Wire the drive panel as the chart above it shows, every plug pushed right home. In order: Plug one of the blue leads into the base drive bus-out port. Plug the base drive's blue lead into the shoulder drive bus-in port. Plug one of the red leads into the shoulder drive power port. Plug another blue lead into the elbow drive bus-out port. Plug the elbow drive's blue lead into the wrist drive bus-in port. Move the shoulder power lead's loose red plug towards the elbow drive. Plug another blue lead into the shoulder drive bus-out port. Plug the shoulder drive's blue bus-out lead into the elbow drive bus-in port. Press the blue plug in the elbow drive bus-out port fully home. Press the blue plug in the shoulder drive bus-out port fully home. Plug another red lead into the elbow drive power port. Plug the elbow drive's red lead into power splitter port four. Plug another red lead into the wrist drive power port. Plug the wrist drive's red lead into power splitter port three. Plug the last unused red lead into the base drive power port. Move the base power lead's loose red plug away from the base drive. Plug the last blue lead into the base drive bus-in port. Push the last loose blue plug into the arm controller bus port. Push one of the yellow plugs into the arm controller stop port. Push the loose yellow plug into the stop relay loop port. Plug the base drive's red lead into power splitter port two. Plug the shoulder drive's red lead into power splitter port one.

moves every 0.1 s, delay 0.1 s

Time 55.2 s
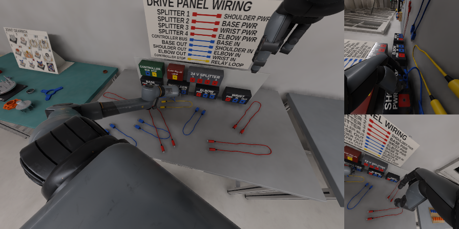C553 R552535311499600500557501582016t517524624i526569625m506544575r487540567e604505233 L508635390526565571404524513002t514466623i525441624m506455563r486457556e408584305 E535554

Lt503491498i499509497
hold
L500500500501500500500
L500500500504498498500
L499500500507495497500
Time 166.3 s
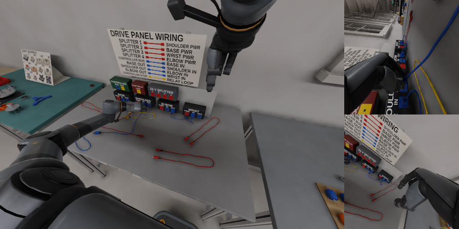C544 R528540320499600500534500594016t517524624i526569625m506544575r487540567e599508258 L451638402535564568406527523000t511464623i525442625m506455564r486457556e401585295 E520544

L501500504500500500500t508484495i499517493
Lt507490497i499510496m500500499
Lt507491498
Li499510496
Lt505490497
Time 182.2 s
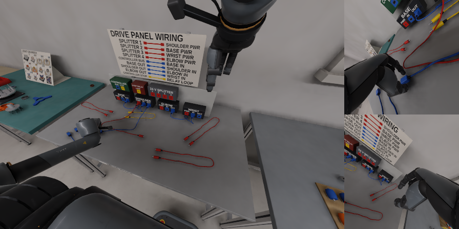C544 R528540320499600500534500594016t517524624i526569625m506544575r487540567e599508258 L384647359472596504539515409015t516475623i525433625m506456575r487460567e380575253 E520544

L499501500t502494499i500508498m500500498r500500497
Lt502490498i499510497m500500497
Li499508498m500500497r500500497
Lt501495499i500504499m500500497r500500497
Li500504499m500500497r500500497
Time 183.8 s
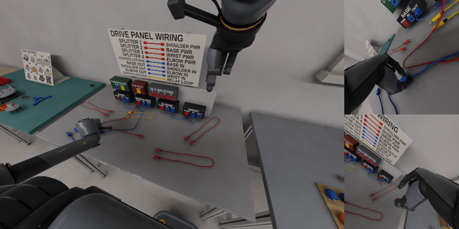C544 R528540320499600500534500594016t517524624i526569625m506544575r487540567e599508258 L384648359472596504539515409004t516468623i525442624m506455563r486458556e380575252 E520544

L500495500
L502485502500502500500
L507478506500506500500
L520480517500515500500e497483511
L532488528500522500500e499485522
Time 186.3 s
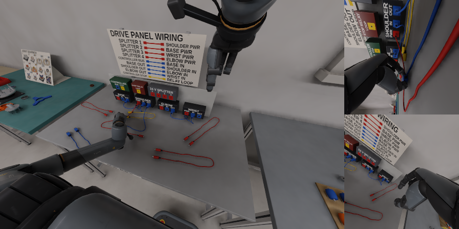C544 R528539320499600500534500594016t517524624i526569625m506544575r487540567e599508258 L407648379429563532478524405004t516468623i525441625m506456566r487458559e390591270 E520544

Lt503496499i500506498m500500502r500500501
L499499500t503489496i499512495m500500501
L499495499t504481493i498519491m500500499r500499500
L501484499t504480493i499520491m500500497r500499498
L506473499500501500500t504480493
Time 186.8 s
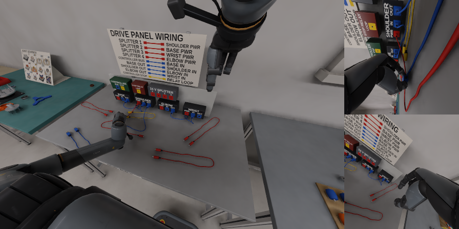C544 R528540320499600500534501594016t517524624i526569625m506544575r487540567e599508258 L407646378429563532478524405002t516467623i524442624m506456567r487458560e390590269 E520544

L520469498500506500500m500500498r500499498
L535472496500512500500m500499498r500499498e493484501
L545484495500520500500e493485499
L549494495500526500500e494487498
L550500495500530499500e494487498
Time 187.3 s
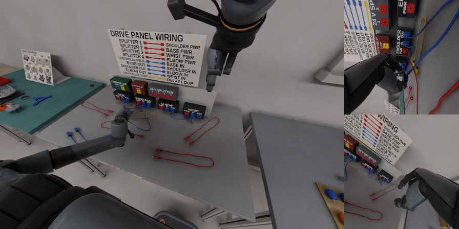C544 R528540320499600500534500594016t517524624i526569625m506544575r487540567e599508258 L423634378438563547458524413003t516467623i524442624m506455564r486457557e386583269 E520544

L551501494500533499500e495488498
L550502494500535499500e497493498
L549502495500536499500e500501498
L548502496500536499500
L548502496499536499500
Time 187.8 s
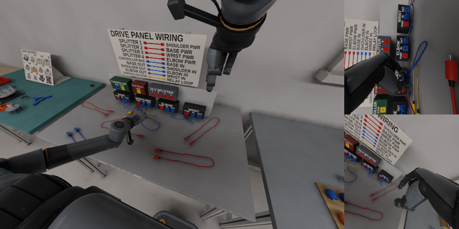C544 R528540320499600500534500594016t517524624i526569625m506544575r487540567e599508258 L452634376477563574415524453003t516467623i524442624m506455564r486457557e384579269 E520544

L547503499499534499500
L547503503499532499500
L545504515499529499500
L541506526499525499500
L531507533499516500500
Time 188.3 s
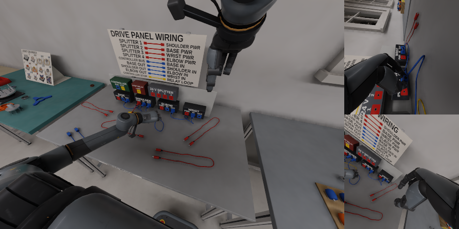C544 R528540320499600500534500594016t517524624i526569625m506544575r487540567e599508258 L479636380522564574403525507003t516467623i524442624m506455564r486457557e393592276 E520544

L521506535499508500500
L513504529
L508502521
L504501511
Lt506480493i498520491
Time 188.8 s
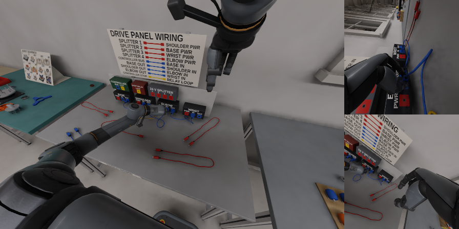C544 R528540320499600500534500594016t517524624i526569625m506544575r487540567e599508258 L488639394530565570405525518003t516467623i524442624m506455564r486457557e407597292 E520544

L500500500
hold
hold
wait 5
L500499501
hold
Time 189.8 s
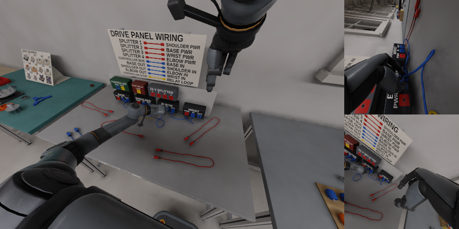C544 R528540320499600500534501594016t517524624i526569625m506544575r487540567e599508258 L488639394530565570405525517003t516467623i524443624m506455564r486457557e408597293 E520544

L500500500
hold
hold
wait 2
Lt507480493
hold
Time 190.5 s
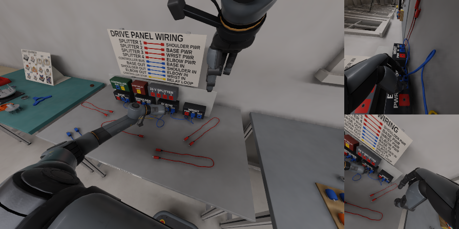C544 R528540320499600500534500594016t517524624i526569625m506544575r487540567e599508258 L488639395530565570405525517003t516467623i524443624m506455564r486457557e408597293 E520544

hold
hold
hold
L502500503499497499500
L504500507498494499500
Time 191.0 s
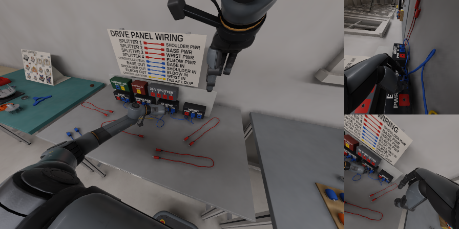C544 R528540320499600500534500594016t517524624i526569625m506544575r487540567e599508258 L488639395530565570405525517003t517468623i524442624m506455564r486457557e408597293 E520544

L504500507
L503500505500498500500
L502500505
L502500505
L501499504
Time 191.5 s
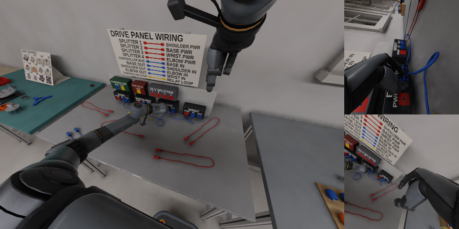C544 R528540320499600500534500594016t517524624i526569625m506544575r487540567e599508258 L490639398526565571404526511003t517468623i524442624m506455564r486457557e410597295 E520544

hold
L500500502
hold
Lt505475490i498524488
L501501505t507463481i497535478
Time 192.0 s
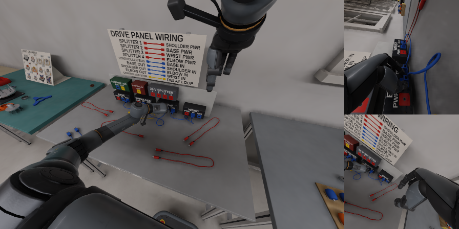C544 R528540320499600500534500594016t517524624i526569625m506544575r487540567e599508258 L490639399526565571404526511003t517468623i524442624m506455564r486457557e411597296 E520544

L502501508t508460478i497538474
L503501511t509459478i497538474
L504501512
L504501513
L504502513
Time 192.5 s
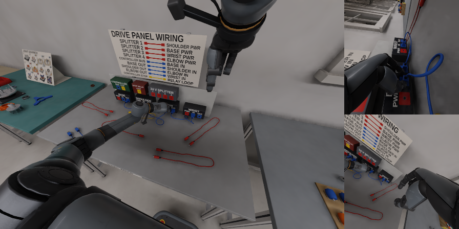C544 R528539320499600500534500594016t517524624i526569625m506544575r487540567e600509259 L491639402527566571404526512001t515466622i524443624m506455564r486457557e413598299 E520544

Lt508460478i497538475
hold
hold
L503501511
L502501510t507469486i498530483
L500500504t502489497i499511496
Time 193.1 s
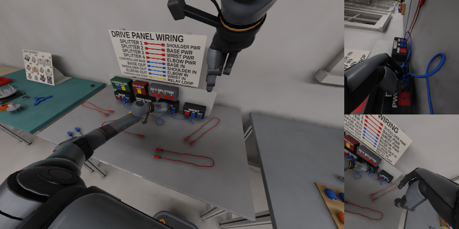C543 R528539320499600500534500594016t517524624i526569625m506544575r487540567e600509259 L491639402527566570404527511000t514466622i524443624m506455564r486457557e414598300 E520544

L498500499t501500500i500499500
L499500498500500500500t500501500i500499500
L499499498t501501500i500498500
R499499499 L498497496t501501500i500498500
L496493493t501502499i500497500
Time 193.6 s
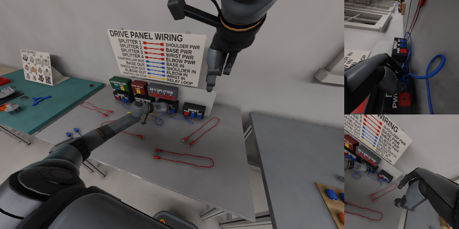C544 R528540320499600500534501594016t517524624i526569625m506544575r487540567e599508258 L490639400526566571404526511006t513469623i525441624m506455564r486457557e412597297 E520544

R499500500 L496489489t500502499i500497500
L497486487t500504500i500497500m500500501r500500501
L508483485502503503500t501505501i500495501m500501505r500501505
L519483483505506505500t502504501i500495501m500500506r500503507
R502500499 L523484484505507505500t502503501m500500506r500502507
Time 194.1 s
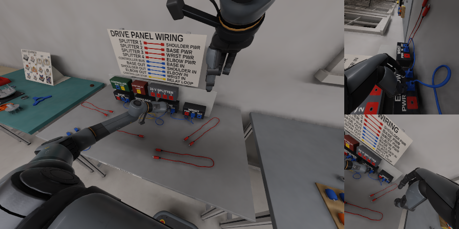C544 R528540320499600500534500594016t517524624i526569625m506544575r487540567e599508258 L491632394526565572404523514013t514474623i525435625m506456567r487458560e406593295 E520544

L520487486503506504500i500498500m500500505e498490506
L512492492t501501500m500501505r500500503
L504498497500501501500t501500500i500499500
hold
hold
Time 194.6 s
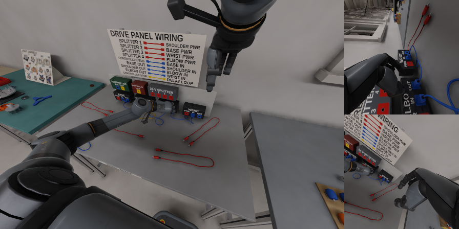C544 R528540320499600500534501594016t517524624i526569625m506544575r487540567e599508258 L498628389528563572404518521016t517476623i525432625m506456574r487459566e404588297 E520544

L501510504500500499500t500497500i500503500
L502521509499500498500
L502525511498500498500t501491499i500509498m500500498r500500498
L502521511499500498500t500499500i500501500m500500501r500500501
L502515510499500498500t500494498i499507498m500500499r500500499
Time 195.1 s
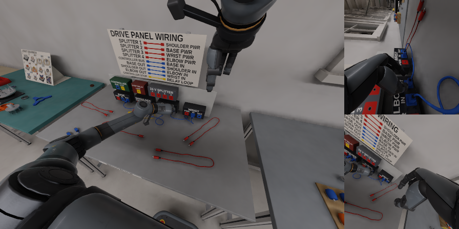C544 R528540320499600500534500594016t517524624i526569625m506544575r487540567e599508258 L499636393530564571405521521007t517471623i525438624m506456574r487459565e409594297 E520544

L502510508t499502501i500497501m500500501r500500501
L501505504t500502501i500497501
L500502501i500495501
Li500498500
Lt500497500i500503500
Lt500494500i500505500
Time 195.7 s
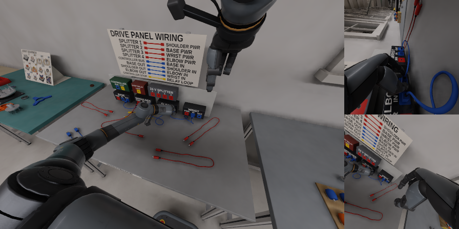C544 R528540320499600500534500594016t517524624i526569625m506544575r487540567e599508258 L500640395531564571405522521011t517472624i525434625m506456575r487459566e414598298 E520544

Li500505500
Lt500495500i500505500
Lt500497499i500503499
Lt501490497i499510496m500500498r500500498
Lt502483494i499517493m500500497r500500497
Lt502482493i498519492m500500497r500500497
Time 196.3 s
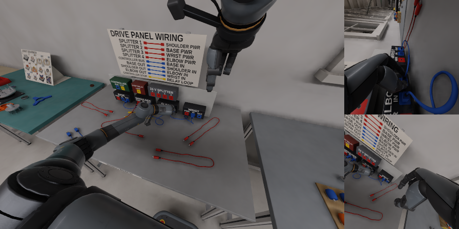C544 R528540320499600500534501594016t517524624i526569625m506544575r487540567e599508258 L500640395531564571405522521002t517466623i525440625m506456574r487459565e414598298 E520544

Lt502482493m500500497r500500497
Lm500500497r500500497
Lt503482494m500500497r500500497
Lm500500497r500500497
hold
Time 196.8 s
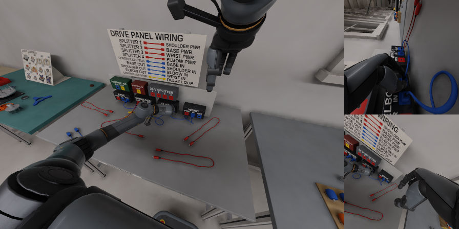C544 R528540320499600500534501594016t517524624i526569625m506544575r487540567e599508258 L500640395531564571405522521001t516465623i525440625m506456569r487459560e414598298 E520544

Lt504478492i498523490m500500497r500499498
L501500501t506465482i497535480
L502500503t508460477i497539474m500499498r500499498
L502500505t508459477i497539474m500499498r500499499
L503500507r500499499
L503500508t509460477
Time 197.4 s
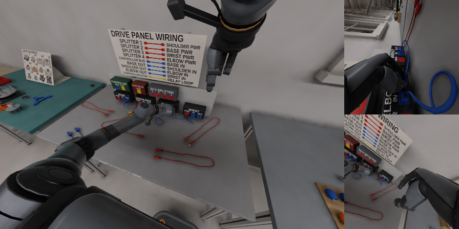C544 R528540320499600500534500594016t517524624i526569625m506544575r487540567e600508259 L500640396531564570405522521000t515464623i525441624m506455564r487458557e415598299 E520544

L503500509
L503500509
L503500509
R502501503 L503500509501500500500
hold
hold
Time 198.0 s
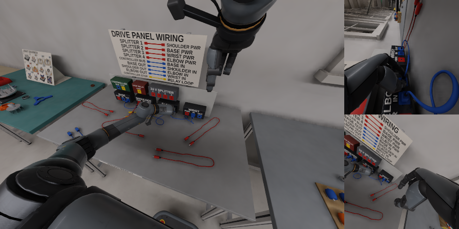C544 R528539320499600500534500594016t517524624i526569625m506544575r487540567e600509259 L501640397531564570405522522000t515464622i525441624m506455564r486457557e416598300 E520544

L500500503t506469485i497531483
L498500499t502489496i499512496
L499500498t500501500i500499500
L499499498t501501500i500499500
R499500499 L497497496t501501500i500498500
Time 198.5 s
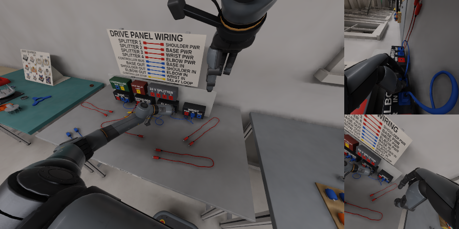C544 R528540320499600500534501594016t517524624i526569625m506544575r487540567e599508258 L499640395531564571405522521002t514466623i525440625m506455564r486457557e414598297 E520544

R499500500 L497493493t500501500i500498500
R499500500 L496489489t500505500i500496500m500500502r500501501
L494486486t501505500m500501504r500501504
L491488478t502508500i501494500m500501507r500501505
L486492470i501497500m500501507r500501505
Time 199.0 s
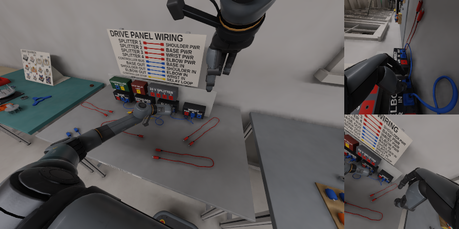C544 R528540320499600500534501594016t517524624i526569625m506544575r487540567e599508258 L497635391531564571405522522009t515470623i525435625m506456566r487458558e408595295 E520544

L476493467500500501500t501504501m500500506r500501505
L467491470501500501500r500501504
L459490481
R501500500 L454491494m500500501r500500502
L452491504501501501500r500500501
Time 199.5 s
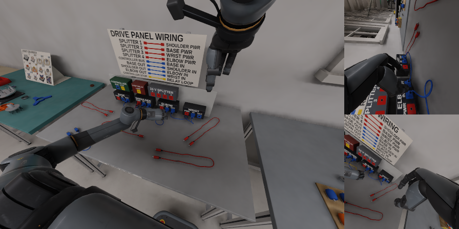C544 R528540320499600500534501594016t517524624i526569625m506544575r487540567e599508258 L483631377530563571405521521017t516477624i525432625m506456574r487460566e394589282 E520544

R501500500 L451491510
L452491513501500501500
L453493517e497496497
L462495527500499501500e504500511
L473499537500499501500e512503524
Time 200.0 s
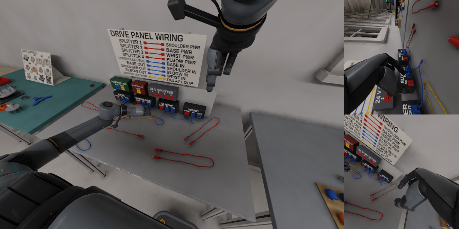C544 R528540320499600500534501594016t517524624i526569625m506544575r487540567e599508258 L457626381530563572405520522016t516477624i525432625m506456575r487460567e389585275 E520544

L489502542e519506533
L501505540500500501500
L507505533
L508503524
L505502512
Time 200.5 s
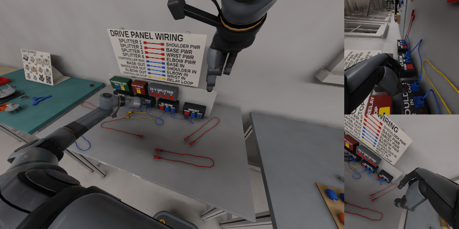C544 R528540320499600500534500594016t517524624i526569625m506544575r487540567e599508258 L452627401529563572404519522016t516477624i525432625m506456575r487460567e398588290 E520544

hold
R499500500 L499499499
L499499499
L500501501t501496500i500502500
R501500500 L501511505500500499500t501496499
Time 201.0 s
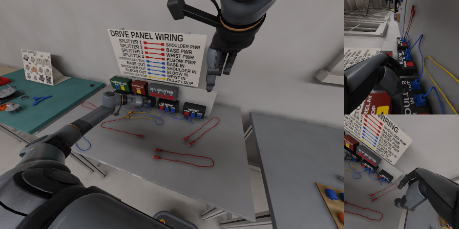C544 R528540320499600500534500594016t517524624i526569625m506544575r487540567e599508258 L453627404529563572404518522016t516477624i525432625m506456575r487460567e401588293 E520544

L502520508499500498500t501490498i499509498m500500498r500500498
L503524510499500498500t500498500i500502500m500500501r500500501
L503521510499500498500t500493498i499507498m500500499r500500499
L502516509499499498500t499503501i500497501m500500501r500500501
L502510507
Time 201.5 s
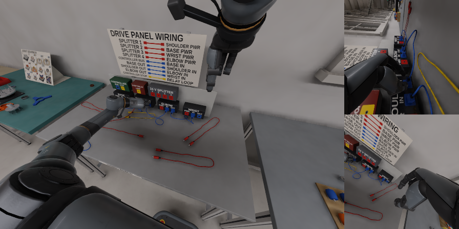C544 R528540320499600500534500594016t517524624i526569625m506544575r487540567e599508258 L454637408531563571405521522006t517469623i525438624m506456574r487460566e408592297 E520544

R500499499 L501505505
L501501502500500500500
hold
Lt501496500i500503500
Lt501494500i500505500
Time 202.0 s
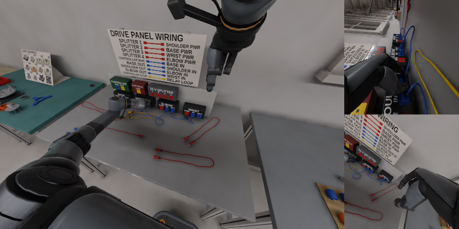C544 R528540320499600500534500594016t517524624i526569625m506544575r487540567e599508258 L455639410531563571405523521010t516472624i525435625m506456575r487460567e412594300 E520544

hold
Lt500495500i500503500
Lt500497499i500504499
Lt501490497i499511496m500500498r500500498
Lt502484494i499518493m500500497r500500497
Lt502482493i498519492m500500497r500500497
Lt502482493i498519492m500500497r500500497
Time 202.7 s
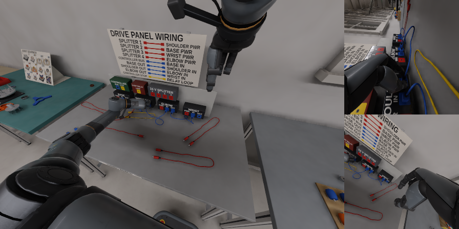C544 R528540320499600500534501594016t517524624i526569625m506544575r487540567e599508258 L455639410531563571405523521002t517466623i525440625m506456573r487460565e412594300 E520544

Lm500500497r500500497
Lt503482494m500500497r500500497
Lm500500497r500500497
hold
Lm500500497r500499497
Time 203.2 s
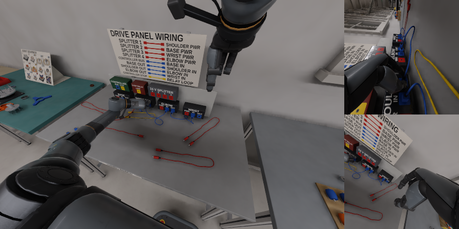C544 R528540320499600500534501594016t517524624i526569625m506544575r487540567e599508258 L455639410531563571405523521001t516465623i525440625m506456567r487460559e412594300 E520544

hold
hold
Lm500499498r500499499
hold
hold
hold
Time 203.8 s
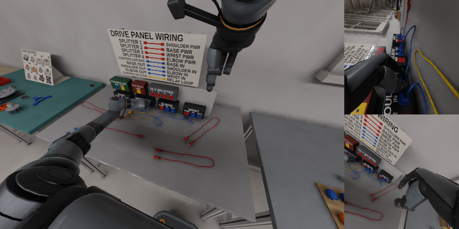C544 R528540320499600500534501594016t517524624i526569625m506544575r487540567e599508258 L455639410531563571405523521002t516465623i525440625m506455564r487458557e412594300 E520544

hold
hold
hold
hold
hold
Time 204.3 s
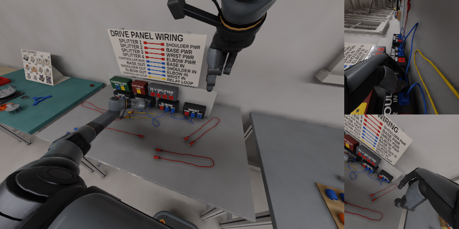C544 R528540320499600500534501594016t517524624i526569625m506544575r487540567e599508258 L455639410531563571405523521002t516465623i525440625m506455564r487458557e412594300 E520544

Lt504482493r500499500
Lt506473488i498528486
L501499502t508460478i497539475
L502500504t508460477i497540474
L502500506t508460477
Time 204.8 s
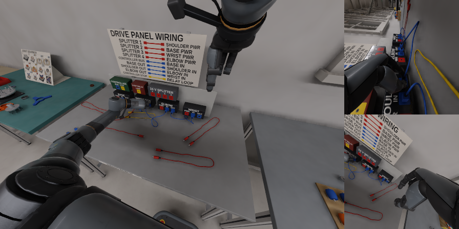C544 R528540320499600500534500594016t517524624i526569625m506544575r487540567e599508258 L455639411531563571405523521000t516464623i525441624m506455564r486457557e412594300 E520544

L503500508500500500500i497540473
L504500509
hold
L504500509
hold
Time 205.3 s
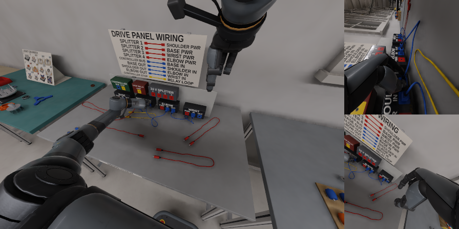C544 R528539320499600500534500594016t517524624i526569625m506544575r487540567e599509259 L455640412531564570405523522000t515463622i525440624m506455564r486457557e414593303 E520544

hold
L501500503t506467484i497534481
L499499498501500500500t502487496i499514495
L499500498t501500500i500499500
L499499498t501501500i500499500
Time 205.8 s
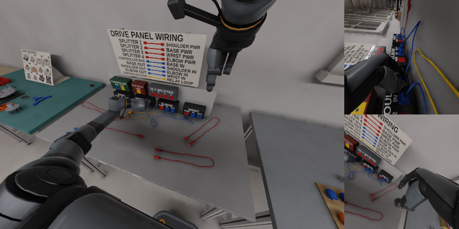C544 R528540320499600500534501594016t517524624i526569625m506544575r487540567e599508258 L454640410531564571405523521001t515465623i525440625m506455564r486457557e412593300 E520544

L498496496i500498500
R499500499 L497493493t500501499i500498499
R499500500 L495489489t500503499i500497499
L494486485500499500500
L491487476500496500500t501508501i501494501m500501504r500502504
